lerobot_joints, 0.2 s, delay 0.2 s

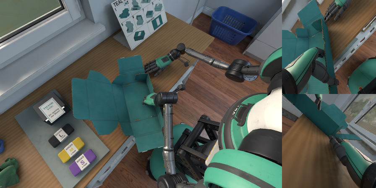R joints 23 27 -14 68 88 -65 -85, 515 -195 746, 15 33 -93, 36 86 37, 31, tips 56 104 74, 21 146 94, 2 154 100, -18 144 98, -40 123 85. L joints 15 15 -42 117 7 -96 32, 358 24 813, -27 8 -96, -93 23 28, 96, tips 17 9 123, 21 -104 125, 2 -110 124, -13 -107 122, -28 -105 102. Torso joints 283. Base. Camera 248 318 1545, 27 -37 -89, -77 -64 3
{"right_j1.pos": 22.6, "right_j2.pos": 26.9, "right_j3.pos": -13.7, "right_j4.pos": 67.6, "right_j5.pos": 88.5, "right_j6.pos": -65.0, "right_j7.pos": -84.7, "right_grip.pos": 32, "right_thumb_x.pos": 55.9, "right_thumb_y.pos": 104.0, "right_thumb_z.pos": 74.2, "right_index_x.pos": 20.9, "right_index_y.pos": 145.7, "right_index_z.pos": 93.9, "right_middle_x.pos": 1.6, "right_middle_y.pos": 154.4, "right_middle_z.pos": 99.7, "right_ring_x.pos": -17.6, "right_ring_y.pos": 144.5, "right_ring_z.pos": 97.6, "right_little_x.pos": -40.1, "right_little_y.pos": 122.7, "right_little_z.pos": 85.3, "left_j1.pos": 14.8, "left_j2.pos": 15.0, "left_j3.pos": -41.8, "left_j4.pos": 117.1, "left_j5.pos": 7.4, "left_j6.pos": -96.2, "left_j7.pos": 31.6, "left_grip.pos": 100, "left_thumb_x.pos": 16.8, "left_thumb_y.pos": 8.8, "left_thumb_z.pos": 123.0, "left_index_x.pos": 20.9, "left_index_y.pos": -103.8, "left_index_z.pos": 124.9, "left_middle_x.pos": 1.8, "left_middle_y.pos": -109.8, "left_middle_z.pos": 123.8, "left_ring_x.pos": -12.8, "left_ring_y.pos": -106.9, "left_ring_z.pos": 121.8, "left_little_x.pos": -28.4, "left_little_y.pos": -104.8, "left_little_z.pos": 101.8, "t1.pos": 283.2, "forward.pos": 0.0, "left.pos": 0.0, "turn_left.pos": 0.0}

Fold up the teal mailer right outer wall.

{"right_j1.pos": 36.2, "right_j2.pos": 24.3, "right_j3.pos": -19.9, "right_j4.pos": 54.9, "right_j5.pos": 88.4, "right_j6.pos": -78.8, "right_j7.pos": -93.1, "right_grip.pos": 29, "right_thumb_x.pos": 55.1, "right_thumb_y.pos": 104.5, "right_thumb_z.pos": 74.2, "right_index_x.pos": 16.6, "right_index_y.pos": 133.5, "right_index_z.pos": 106.0, "right_middle_x.pos": 11.1, "right_middle_y.pos": 159.6, "right_middle_z.pos": 92.9, "right_ring_x.pos": -17.6, "right_ring_y.pos": 144.3, "right_ring_z.pos": 97.4, "right_little_x.pos": -40.1, "right_little_y.pos": 122.0, "right_little_z.pos": 85.9, "left_j1.pos": 14.9, "left_j2.pos": 14.5, "left_j3.pos": -41.1, "left_j4.pos": 114.6, "left_j5.pos": 10.7, "left_j6.pos": -97.1, "left_j7.pos": 30.0, "left_grip.pos": 83, "left_thumb_x.pos": 12.9, "left_thumb_y.pos": 7.8, "left_thumb_z.pos": 123.0, "left_index_x.pos": 21.0, "left_index_y.pos": -105.1, "left_index_z.pos": 124.4, "left_middle_x.pos": 8.8, "left_middle_y.pos": -91.2, "left_middle_z.pos": 127.9, "left_ring_x.pos": -12.3, "left_ring_y.pos": -106.8, "left_ring_z.pos": 122.0, "left_little_x.pos": -28.4, "left_little_y.pos": -104.8, "left_little_z.pos": 101.8, "t1.pos": 282.6, "forward.pos": -0.1, "left.pos": 0.3, "turn_left.pos": 0.0}
